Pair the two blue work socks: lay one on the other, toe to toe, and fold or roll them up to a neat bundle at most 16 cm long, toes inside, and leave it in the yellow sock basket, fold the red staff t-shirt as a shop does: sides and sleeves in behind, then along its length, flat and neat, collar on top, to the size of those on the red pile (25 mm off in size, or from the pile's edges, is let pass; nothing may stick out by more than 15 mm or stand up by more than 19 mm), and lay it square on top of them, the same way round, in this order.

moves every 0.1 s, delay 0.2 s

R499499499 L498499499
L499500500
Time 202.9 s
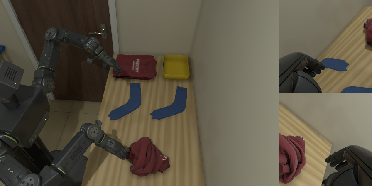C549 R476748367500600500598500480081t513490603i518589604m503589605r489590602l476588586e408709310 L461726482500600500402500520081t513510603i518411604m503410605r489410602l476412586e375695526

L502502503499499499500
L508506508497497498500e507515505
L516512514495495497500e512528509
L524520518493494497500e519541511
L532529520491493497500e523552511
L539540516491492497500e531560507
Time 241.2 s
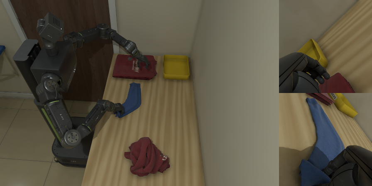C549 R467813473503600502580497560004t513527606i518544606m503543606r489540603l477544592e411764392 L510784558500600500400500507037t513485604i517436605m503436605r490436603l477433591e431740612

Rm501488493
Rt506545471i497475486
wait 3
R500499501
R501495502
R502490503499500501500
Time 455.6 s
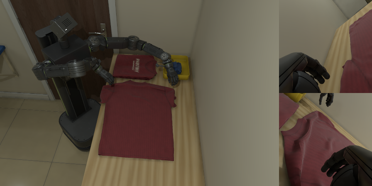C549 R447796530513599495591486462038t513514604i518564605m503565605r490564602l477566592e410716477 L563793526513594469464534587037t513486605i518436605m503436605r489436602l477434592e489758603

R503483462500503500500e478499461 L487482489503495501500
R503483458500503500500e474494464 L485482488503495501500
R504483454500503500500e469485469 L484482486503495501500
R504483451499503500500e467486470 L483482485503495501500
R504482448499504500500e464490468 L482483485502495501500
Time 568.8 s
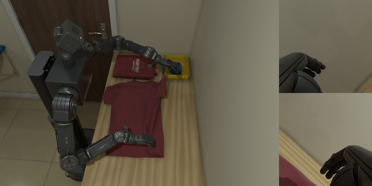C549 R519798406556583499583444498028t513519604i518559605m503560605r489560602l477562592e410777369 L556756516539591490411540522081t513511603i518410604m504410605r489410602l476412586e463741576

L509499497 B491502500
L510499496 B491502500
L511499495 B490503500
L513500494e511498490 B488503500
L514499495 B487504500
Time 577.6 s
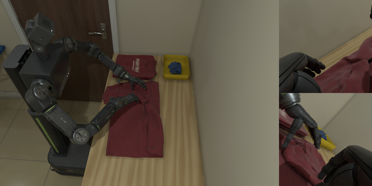C549 R494797491526592530560461570006t512530605i517548605m503548605r489548602l477551592e425765402 L503805520534584458410542512081t513511603i518410604m504410605r489410602l476412586e410761587

R505507531499490500500 L500501503486503506500
R504507527499492500500 L500500502490502505500
R503509523499494500500
R503511519499495501500
R502513516499496501500
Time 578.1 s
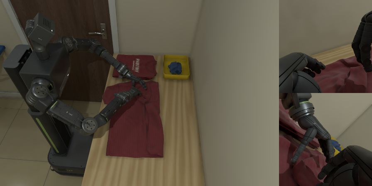C549 R496800504521593531550463578006t512530605i517548605m503548605r489548602l477551592e433759413 L503805521525577442407536508081t513511603i518410604m504410605r489410602l476412586e413756589

R502514514498497501500
R501514512498498501500
R501512509498498501500
R500507505
hold
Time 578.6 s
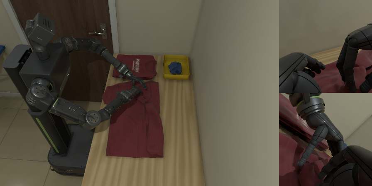C549 R498807511517594530546466582006t512530605i517548605m503548605r489548602l477551592e436758421 L503806521524577441407535508081t513511603i518410604m504410605r489410602l476412586e413756589

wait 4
R498499500
L498500499
hold
hold
hold
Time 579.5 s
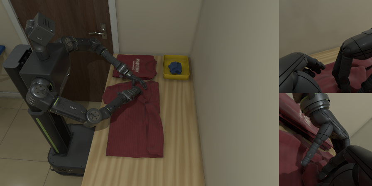C549 R498808512517594530546466582006t512530605i517548605m503548605r489548602l477551592e436758422 L503806521524577441407536508081t513511603i518410604m504410605r489410602l476412586e413756589

R499502501499500500500 L499499499
R499505502498500501500
R500508504496500502500
R500510504495500503500
R501511505494500503500
R501512505494500503500
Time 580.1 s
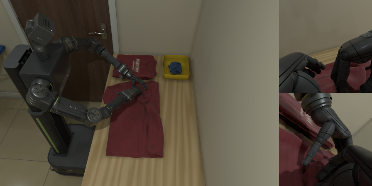C549 R498810513515595527546469583006t512530605i517548605m503548605r489548602l477551592e436758426 L503806521524577441407536508081t513511603i518410604m504410605r489410602l476412586e413756589

R500510504494500503500
R499508503495500503500
R499508502t501499500
hold
Rt502497501
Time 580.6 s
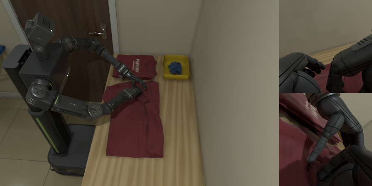C549 R498813514511598519547478585003t511532604i517548605m503548605r489548602l477551592e437756432 L502805521524577441407536508081t512511603i518410604m504410605r489410602l476412586e413756589

Rm500501501
Lt501500500
Rt502496501
hold
Rt502495502i501501500m500502502 L500498500
L500496501
Rt503495502 L499493503
Ri500502500m500503501 L499491504
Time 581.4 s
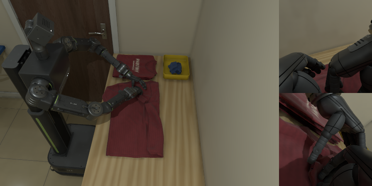C549 R499813515511598519547479585003t512532604i518547605m503547605r490548602l477551592e437756433 L503805521524577441407536508081t513510603i518410604m504410605r489410602l476412586e413756589

Rt503494502 L499489505
Ri500502501 L499488506
L499487506
Rt502493502 L499486506t503502499
Rt502492502i499501501 L498486506t504503499
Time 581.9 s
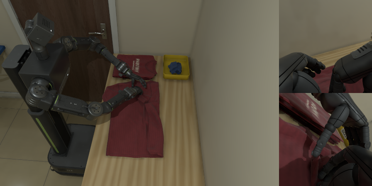C549 R499813515510598519547479585003t513533604i518548605m503548605r490548602l477551592e437756433 L502802522525577441407536508081t511509604i518410604m504410605r489410602l476412586e413753591

Rt501491502m500503502 L498486505t504505499
L498486505t504506498
Rt500490502m500502501 L498486505t505507498
Ri500501500 L498489504t505506498
Rt497487503 Lt505506498
